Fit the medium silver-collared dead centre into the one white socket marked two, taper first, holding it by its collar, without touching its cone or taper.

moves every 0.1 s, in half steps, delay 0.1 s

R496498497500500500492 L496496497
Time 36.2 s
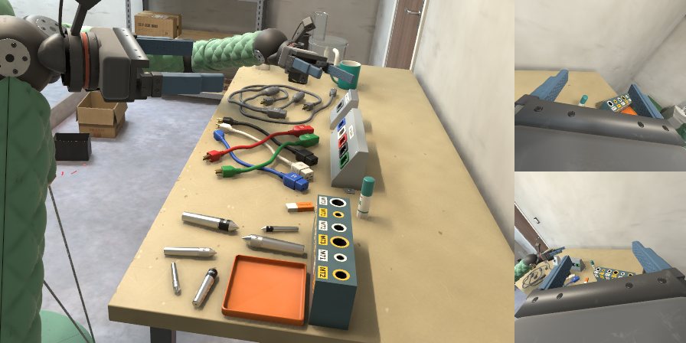C528 R488540404591507541540508409110e424655347 L550575518565507424428475436110e450608661

R497506506499500506500
R499520516497502518491
R502540531492504533500
R506560546487504546492 L498498500
R504574554486504552500e508430457
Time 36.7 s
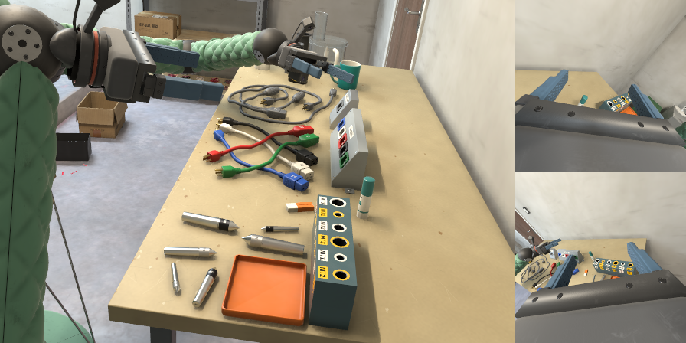C528 R489547409589524538537511408085e425650344 L550575518565507424428475436110e450608661

R502578553486506554492e487406428
R499584551485506556500e477386418
R497586548487504557491e482386432
R497592548487504557500e495390452
R497594548485504556492e508398469
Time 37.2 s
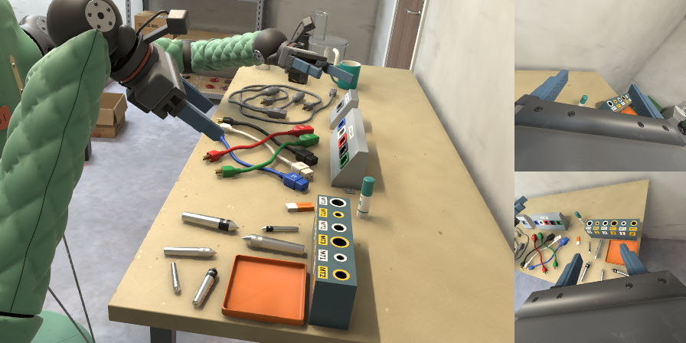C528 R490567422571564530527514405068e424625328 L550575518565507424428475436110e450608661

R495596546487504557500e517408485
R494596544487506557492e523414494
R493596539487506557500e530422504 L496496499
R493594537487504557492e535428511
R491598535487504557500e539432520
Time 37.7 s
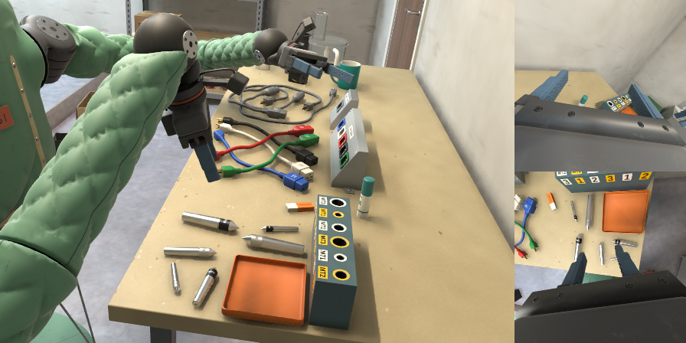C528 R489595435526595515513512402044e428600324 L550575518565507424428475436110e450608661

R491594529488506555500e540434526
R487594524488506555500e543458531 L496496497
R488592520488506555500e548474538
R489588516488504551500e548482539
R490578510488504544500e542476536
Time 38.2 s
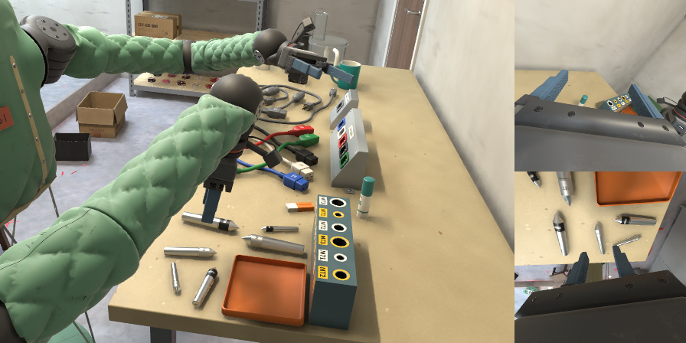C528 R487619442482598504505505400044e438586330 L550575518565507424428475436110e450608661

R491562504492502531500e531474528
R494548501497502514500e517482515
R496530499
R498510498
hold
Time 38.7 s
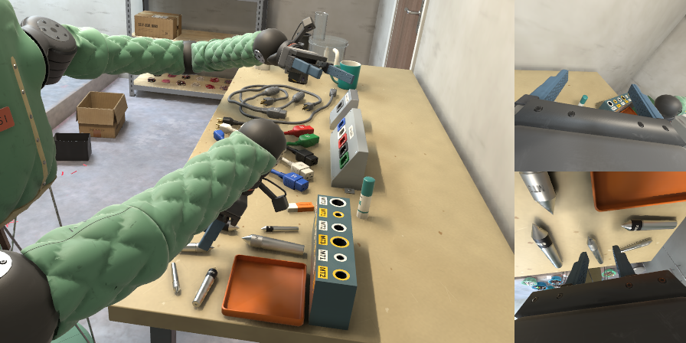C528 R486635443459591499502500400044e444581335 L550575518565507424428475436110e450608661

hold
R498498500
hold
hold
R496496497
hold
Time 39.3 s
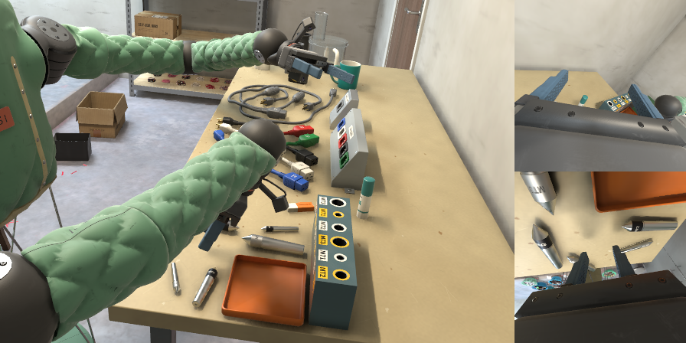C528 R486635443459591499502500400044e444581335 L550575518565507424428475436110e450608661

hold
R498496500
hold
R495496503500498500484
R487496516500492500500
R476494532500482500500
R463488554500472500500
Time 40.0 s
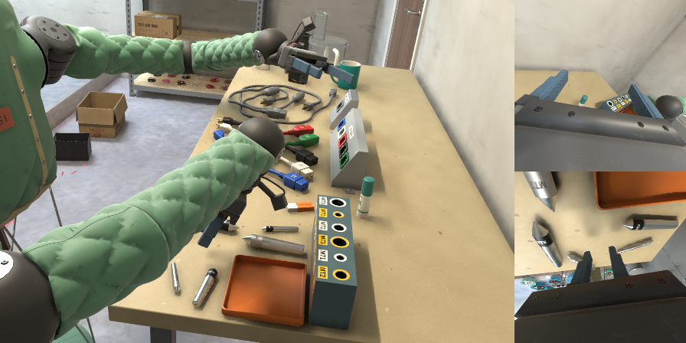C528 R485634445459591499504500400028e445581336 L550575518565507424428475436110e450608661

R455484565500466500500
R457488565500460498500e552482559
R466498551500462498500e545458555
R478510530500472500500e530468536 L496496497
R486518512500482500500
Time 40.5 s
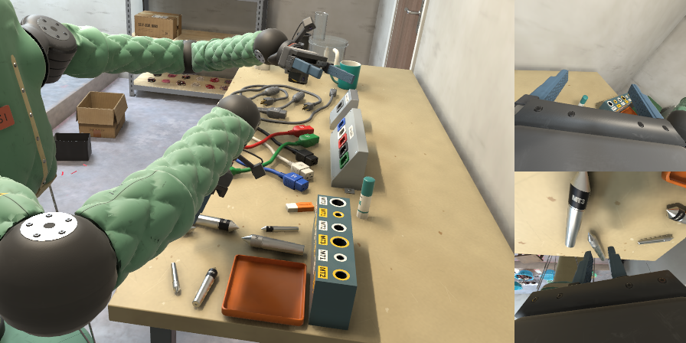C528 R476633460463592486534500406028e456575348 L550575518565507424428475436110e450608661

hold
R498502500
hold
hold
R498508498
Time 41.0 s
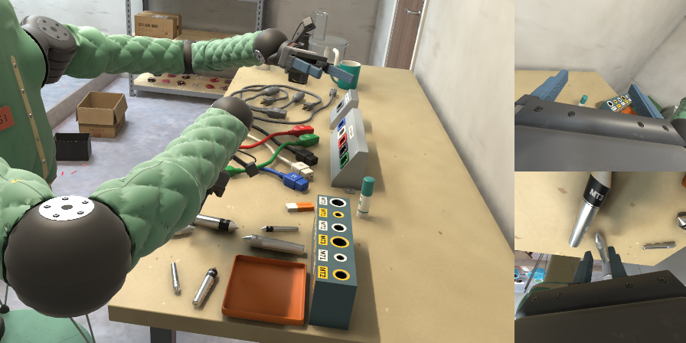C528 R474635461464592483542500409028e458575350 L550575518565507424428475436110e450608661

R499520496
R499528496
R500526498
R498520500
R498514500
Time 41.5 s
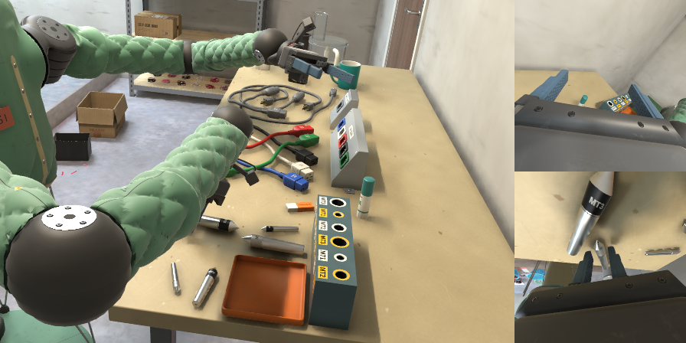C528 R475641461464592483541500409028e458578350 L550575518565507424428475436110e450608661

hold
R498500498
R498498498500500500472
hold
hold
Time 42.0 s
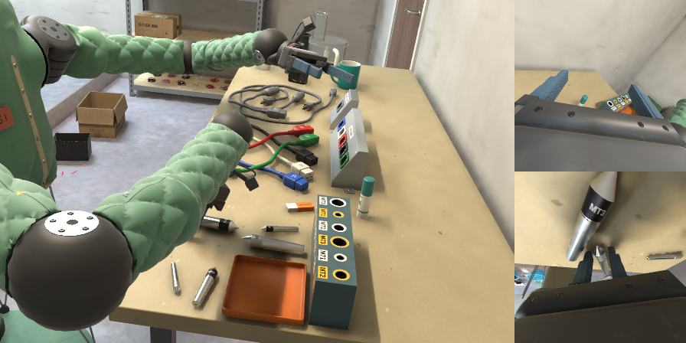C528 R475643461464592483541500409028e458579350 L550575518565507424428475436110e450608661

hold
R498496500
R498486500
R498474500
R498460500
R496456499
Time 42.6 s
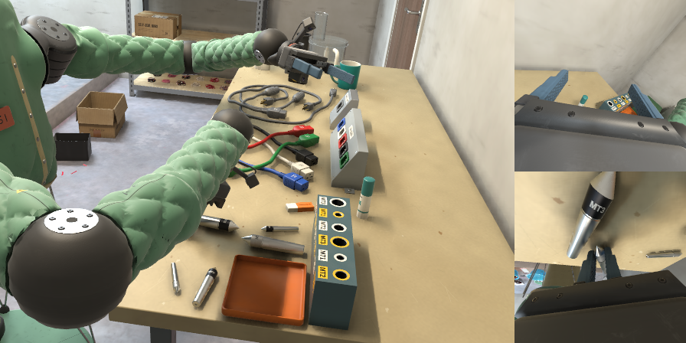C528 R475641461464592483541500409017e458578350 L550575518565507424428475436110e450608661

R496468499
R498486498
hold
hold
R505476497503500493500
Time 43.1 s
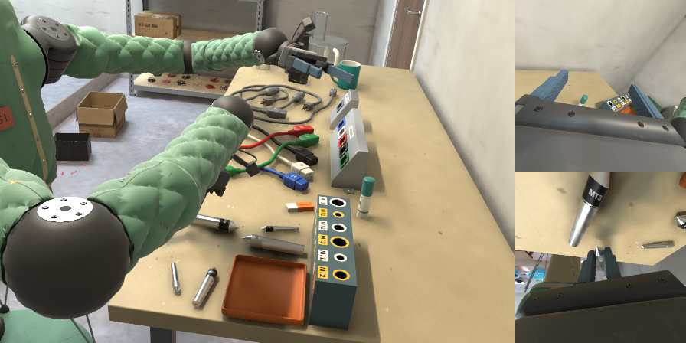C528 R475635461464592483541500409017e457575350 L550575518565507424428475436110e450608661

R513450496508502481500
R528424491512502468500
R543408486516502458500e463454460
R561404481519504453500e457454459
R573408477519504451500e455468457
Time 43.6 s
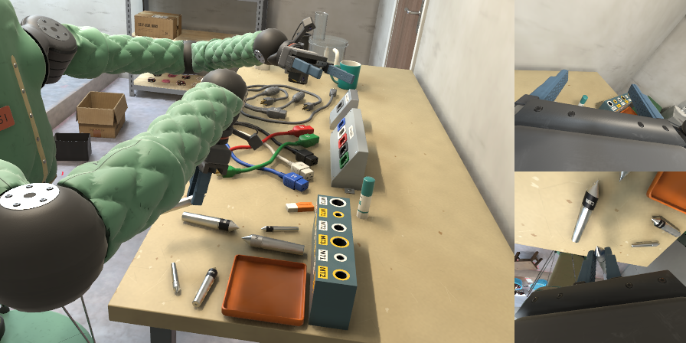C528 R481622460483598491540499408017e452567344 L550575518565507424428475436110e450608661

R584420473520502449500e455484457
R595426471520502447500e457494459
R602440468520504447500e459510460
R608448467521504445500e462524462
R612462466521504443500e466538465
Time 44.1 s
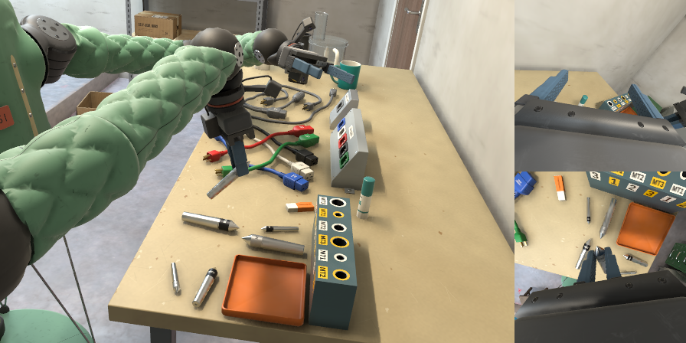C528 R504602453529595509536498407017e439562333 L550575518565507424428475436110e450608661

R616470467523504441500e469552468
R612486466523504443500e473566470
R606498467523504443500e478576478
R593508473520504447500e483578483
R578516476519502451500e486584489 Le507508495
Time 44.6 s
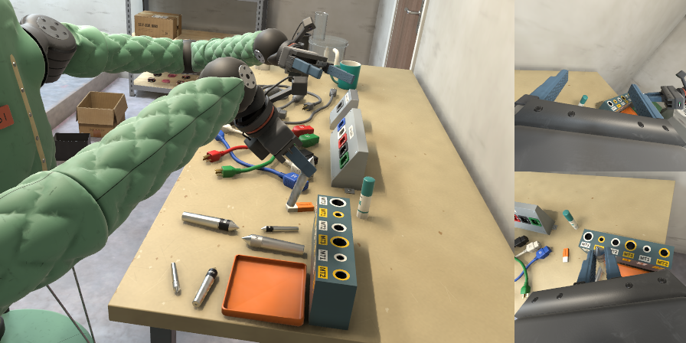C528 R530596446567571522533498405017e431574324 L550575518565507424428475436110e450608661

R556518482513502464500e496572499
R537518487508502479500e500554502
R520510494504500491500e507528507
Re504512503
hold
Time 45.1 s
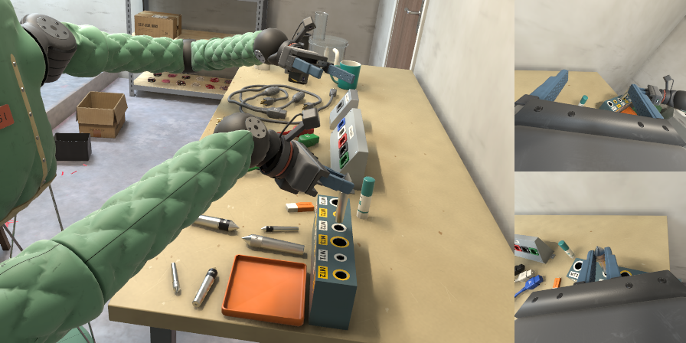C528 R548599441586543527530500405017e428587323 L550574518565507424428475436110e450607661

hold
R496504499
R498510498
R498510498
R498508498
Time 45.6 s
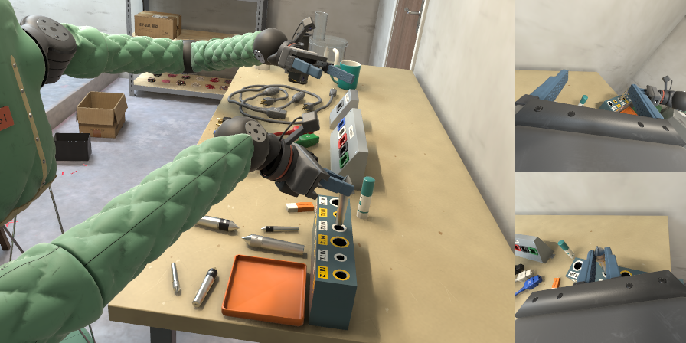C528 R548601441586543528531500405017e428588323 L550575518565507424428475436110e450608661

R496508499
R496508499500500498500
R498504500
hold
hold
